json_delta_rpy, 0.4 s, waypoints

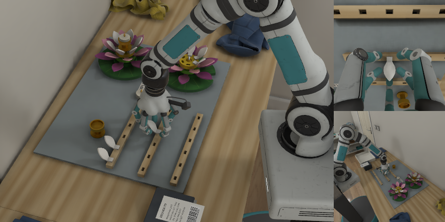R 471 -168 51, 0 0 -100, 94 34 0, 53, tips 0 -41 147, 39 -13 146, 16 21 146, -21 30 147, -25 -8 147. Base. Camera 429 962 1246, 0 -71 -71, -100 -3 3

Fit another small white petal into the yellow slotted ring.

{"arm": {"position": {"x": 0.0, "y": 0.0, "z": 0.1}, "grip": 0.18, "thumb": {"thumb_x": 0.0, "thumb_y": 0.4, "thumb_z": 0.0}, "index": {"index_x": -0.1, "index_y": 0.0, "index_z": 0.1}, "middle": {"middle_x": -7.2, "middle_y": -7.8, "middle_z": -0.3}, "ring": {"ring_x": 6.0, "ring_y": -8.0, "ring_z": 0.0}, "little": {"little_x": 10.9, "little_y": 3.3, "little_z": -0.3}}, "base": {"forward": 0.0, "left": -0.2, "turn_left": 0.0}}
